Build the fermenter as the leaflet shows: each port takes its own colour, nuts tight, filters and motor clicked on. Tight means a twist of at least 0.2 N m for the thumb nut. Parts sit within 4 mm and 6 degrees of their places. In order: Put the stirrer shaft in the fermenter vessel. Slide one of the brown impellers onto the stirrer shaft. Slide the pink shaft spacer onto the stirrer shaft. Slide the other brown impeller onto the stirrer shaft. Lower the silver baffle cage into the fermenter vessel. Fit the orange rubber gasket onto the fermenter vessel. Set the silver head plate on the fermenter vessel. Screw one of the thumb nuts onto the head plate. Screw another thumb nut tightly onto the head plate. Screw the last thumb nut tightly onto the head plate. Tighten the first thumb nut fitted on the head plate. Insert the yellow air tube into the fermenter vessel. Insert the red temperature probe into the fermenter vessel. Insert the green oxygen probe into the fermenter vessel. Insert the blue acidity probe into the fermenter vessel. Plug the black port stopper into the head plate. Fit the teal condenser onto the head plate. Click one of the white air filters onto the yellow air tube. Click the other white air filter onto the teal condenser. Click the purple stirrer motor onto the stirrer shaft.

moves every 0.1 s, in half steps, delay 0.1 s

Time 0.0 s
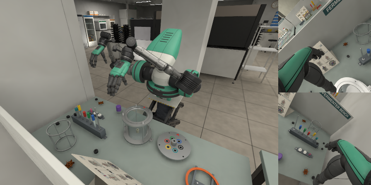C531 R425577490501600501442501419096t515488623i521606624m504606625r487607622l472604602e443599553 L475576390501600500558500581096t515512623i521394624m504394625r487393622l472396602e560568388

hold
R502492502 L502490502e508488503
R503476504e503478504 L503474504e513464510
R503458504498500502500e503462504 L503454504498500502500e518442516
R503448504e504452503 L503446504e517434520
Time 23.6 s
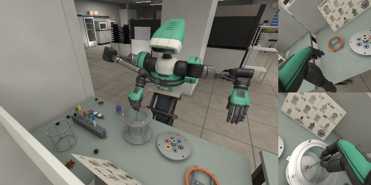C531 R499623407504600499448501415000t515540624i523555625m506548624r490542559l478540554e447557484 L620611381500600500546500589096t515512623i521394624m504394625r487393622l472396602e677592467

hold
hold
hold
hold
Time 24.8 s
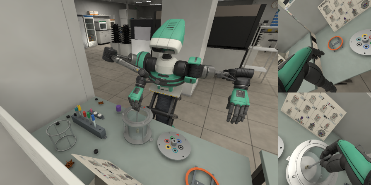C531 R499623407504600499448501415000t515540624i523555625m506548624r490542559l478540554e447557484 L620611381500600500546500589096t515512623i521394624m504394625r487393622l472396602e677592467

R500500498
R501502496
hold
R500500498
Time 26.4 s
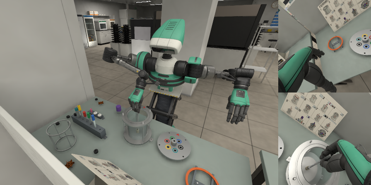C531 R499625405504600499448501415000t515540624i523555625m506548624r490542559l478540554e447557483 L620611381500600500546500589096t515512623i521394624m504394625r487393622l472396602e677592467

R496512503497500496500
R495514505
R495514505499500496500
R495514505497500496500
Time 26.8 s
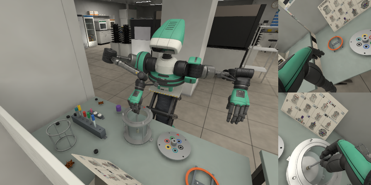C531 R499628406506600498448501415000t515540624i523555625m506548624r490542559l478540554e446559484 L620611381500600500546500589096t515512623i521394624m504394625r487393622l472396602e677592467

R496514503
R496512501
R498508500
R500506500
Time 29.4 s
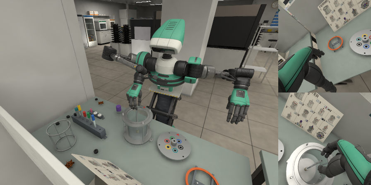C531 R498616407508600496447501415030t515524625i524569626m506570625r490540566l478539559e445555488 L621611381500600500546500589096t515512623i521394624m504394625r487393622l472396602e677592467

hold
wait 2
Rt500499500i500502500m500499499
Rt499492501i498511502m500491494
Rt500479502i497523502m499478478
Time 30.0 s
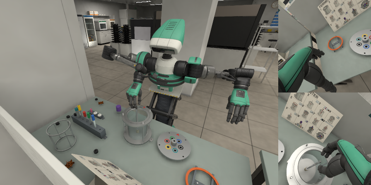C531 R498615407508600496447501415031t515524625i524569626m506569625r490540566l478539559e445555489 L620611381500600500546500589096t515512623i521394624m504394625r487393622l472396602e677592467

Rt500470499i494527499m500478464
Rt500473497i493525496m501485460
Rm501496473
Rt500492498
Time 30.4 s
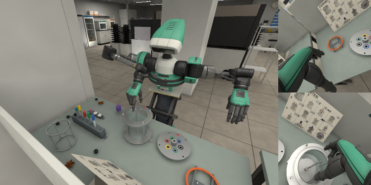C531 R498615407508600496447501415061t515496625i518599626m506545588r490540566l478539559e445555489 L620611381500600500546500589096t515512623i521394624m504394625r487393622l472396602e677592467

Rm500500495
hold
hold
R482504514t500505502i499490502
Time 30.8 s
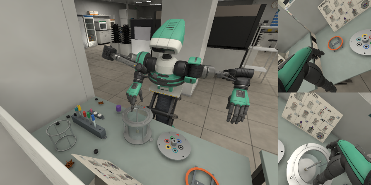C531 R498615407508600496447501415072t515488623i516606624m506544574r490540566l478539559e445555489 L620611381500600500546500589096t515512623i521394624m504394625r487393622l472396602e677592467

R462508527500498502500t500511502i499484502e472518543
R440512543500494502500t500511501i500484501e467516570
R424514555500492502500t500511500i500489500e465516594
R413516561500490502500i500490500
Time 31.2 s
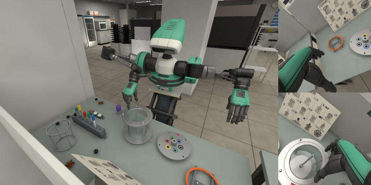C531 R488617413507600496450500413054t515497625i515589626m506544574r490540566l478539559e440557497 L620611381500600500546500589096t515512623i521394624m504394625r487393622l472396602e677592467

R409518567501490504500i500490500
R408518571501490504500t500503499i500496500
R408520571502490502500t500509500i500496500
R410522573502490502500t500511500
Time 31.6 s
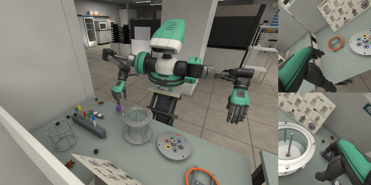C531 R469621427506600497457499410042t515505625i515580626m506544574r490540566l478539559e434566522 L620611381500600500546500589096t515512623i521394624m504394625r487393622l472396602e677592467

R411524575501490504500t500510500
R413526577501490504500t500500499i500495500
R415526580502490502500t500502499i500494499m500500497r500500497l501501498e546580597
R419530580504492503500t500502500i500501500m501500500r499500500l501500500e553570586
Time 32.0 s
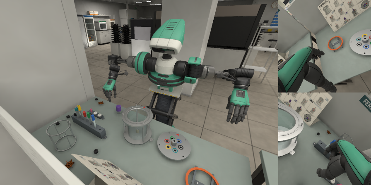C531 R450626443504600497464499407031t515514624i515576626m506544574r490540566l478539559e438585548 L620611381500600500546500589096t515512623i521394624m504394625r487393622l472396602e677592467

R421532582503492504500i500503500m500500501r500500501e560562581
R423532583501492504500
R424538587502492502500l500500501
R428540585502492502500
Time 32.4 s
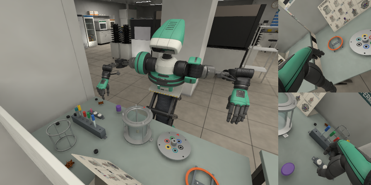C531 R434633461503600498469499405029t515516625i515577626m506544574r490540566l479539559e451599565 L620611381500600500546500589096t515512623i521394624m504394625r487393622l472396602e677592467

R432542588502492502500e558546534
R434544588504492503500e553546525
R438548587502492502500e546532520
R445552583502492502500
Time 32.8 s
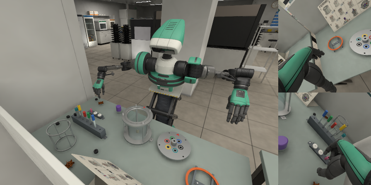C531 R419642479502600499475499403029t515516625i515577626m506544574r490540566l479539560e463609573 L620611381500600500546500589096t515512623i521394624m504394625r487393622l472396602e677592467

R451554578502492502500
R464550562502492502500
R474544545502494502500
R485538524
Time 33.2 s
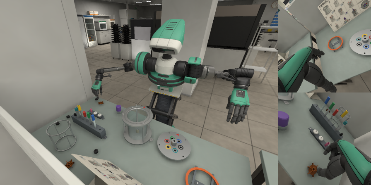C531 R410653494501600499480499402029t515516625i515577626m506544574r490540566l479539560e470613576 L620611381500600500546500589096t515512623i521394624m504394625r487393622l472396602e677592466

R495530509
R500518502
hold
R500500500
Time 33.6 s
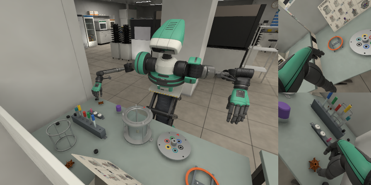C531 R408658496500600500481500402029t515516625i515577626m506544574r490540566l479539560e472614576 L620611381500600500546500589096t515512623i521394624m504394625r487393622l472396602e677592466

hold
R500502500
R500518500
R500534502
R499546504
R500550502e502504498
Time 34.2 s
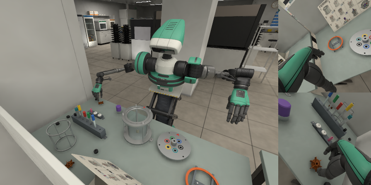C531 R408662496500600500481500402029t515516625i515577626m506544574r490540566l479539560e472615576 L620611381500600500546500589096t515512623i521394624m504394625r487393622l472396602e677592466

R500544500
R500536500
R500520500
hold
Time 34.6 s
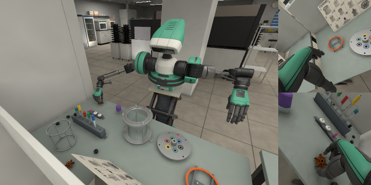C531 R408671497500600500481500402029t515516625i515577626m506544574r490540566l479539560e472616576 L620611381500600500546500589096t515512623i521394624m504394625r487393622l472396602e677592467

hold
Rt500503500i500497500
Rt500505500i500495500
R500500500t500505500i500495500
Rt500505500i500495500
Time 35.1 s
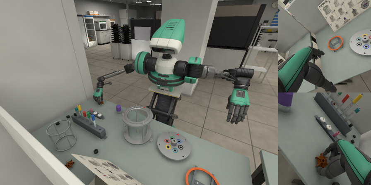C531 R408672497500600500481500402024t515520625i515574626m506544574r490540566l479539560e473617576 L620611381500600500546500589096t515512623i521394624m504394625r487393622l472396602e677592467

Rt500505500i500495500
Rt500504500i500494500
Rt500505500i500494500
Rt500505500i500494500
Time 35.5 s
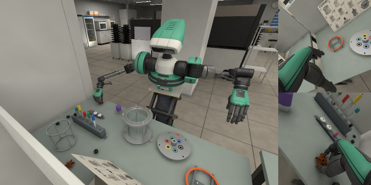C531 R408672497500600500481500402016t515525625i515568626m506544574r490540566l479539560e473617576 L620611381500600500546500589096t515512623i521394624m504394625r487393622l472396602e677592467

Rt500505500i500494500
Rt500505500i500494500
Rt499505500i500494500
Rt500505500i501493500
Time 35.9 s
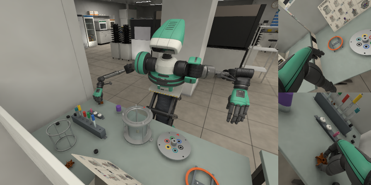C531 R408672497500600500481500402008t515530625i515562626m506544574r490540566l479539560e473617576 L620611381500600500546500589096t515512623i521394624m504394625r487393622l472396602e677592467

Rt500504499i501495499
Rt501509497i501491496m500500498r500500498l500500498
Rt502515495i502486494m500500497r500500497
Rt502516495i502486495m500500497l501500497
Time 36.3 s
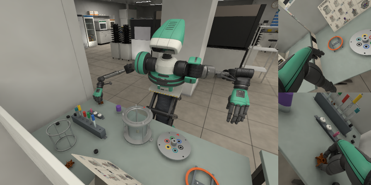C531 R408672497500600500481500402005t515531625i516559626m506544573r490540565l479539559e473617576 L620611381500600500546500589096t515512623i521394624m504394625r487393622l472396602e677592467

Ri502486495m500500497r500500497
Rm500500497r500500497l501501497
Rm500500497
Rm500500497r500500497l500500498
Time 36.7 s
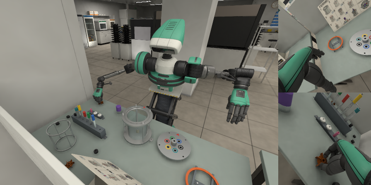C531 R408672497500600500481500402004t515533624i516559625m506544570r491540562l479540555e473617576 L620611381500600500546500589096t515512623i521394624m504394625r487393622l472396602e677592467

Rm500500497l500500498
R500496500m500500497r500500497l500500498
R500482500
R504468497m500500497r499501498l500501498
R514460484
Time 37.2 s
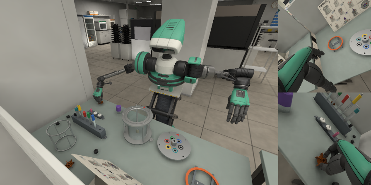C531 R408671497500600500481500402004t515533624i516559625m506544566r491540558l479540553e473616576 L620611381500600500546500589096t515512623i521394624m504394625r487393622l472396602e677592467

R527458467
R541448447m500501498r500501499l500501499
R553438434
R558432425e471480492
